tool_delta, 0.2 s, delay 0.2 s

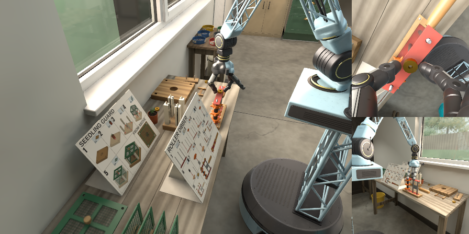R 230 688 1126, 0 100 0, 98 0 22, 34, tips 0 -30 176, 30 125 157, 0 28 178, -30 121 160. Camera 877, -2 61 79, 100 3 0

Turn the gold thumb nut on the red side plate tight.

R501500500500500405499t500499500i500500500m500499500r500503497
